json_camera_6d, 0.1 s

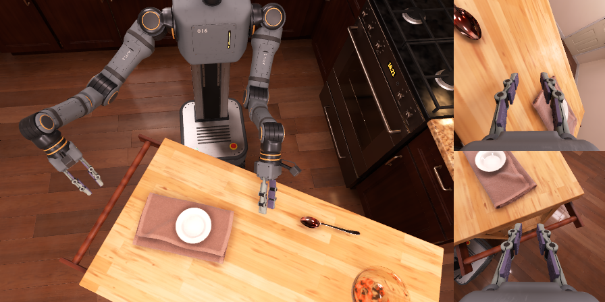R -414 104 944, 41 75 52, -71 62 -33, 30. L 127 172 969, -3 98 19, -58 14 -80, 44. Camera 1948, 3 -44 -90
{"right": {"position": [-0.414, 0.104, 0.944], "rotation": [0.566, 0.235, -0.791, -0.713, 0.621, -0.325], "gripper": 0.030}, "left": {"position": [0.127, 0.172, 0.969], "rotation": [0.816, 0.139, -0.560, -0.576, 0.140, -0.805], "gripper": 0.044}}

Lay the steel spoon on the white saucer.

{"right": {"position": [-0.414, 0.104, 0.944], "rotation": [0.566, 0.235, -0.790, -0.713, 0.621, -0.326], "gripper": 0.030}, "left": {"position": [0.167, 0.177, 0.967], "rotation": [0.765, 0.022, -0.644, -0.620, 0.296, -0.726], "gripper": 0.048}}
